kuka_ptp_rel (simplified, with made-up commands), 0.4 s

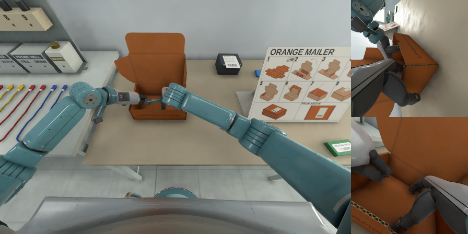R joints 57 5 -67 87 14 -75 74, 545 67 18, 4 25 -97, 100 -1 4, 88, tips 15 -6 124, 21 98 126, 5 97 124. L joints 32 42 -30 111 55 -55 -59, 542 195 47, 60 8 -79, -14 99 0, 44, tips 15 -17 124, 20 -78 125, 6 -74 125. Torso joints 259. Base. Head 1 57. Camera 156 1 501, 55 1 -84, 2 -100 0

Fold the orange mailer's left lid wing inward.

R: GRIP(88.3)
L: PTP_REL {A1 -0.20, A2 1.73, A3 6.26, A4 3.23, A5 7.37, A6 -4.88, A7 13.39}
L: GRIP(73.8)
L: SET_thumb({thumb_x 0.0, thumb_y 6.4, thumb_z 0.4})
L: SET_index({index_x -0.1, index_y -7.4, index_z 0.8})
L: SET_middle({middle_x -1.4, middle_y -10.7, middle_z 0.3})
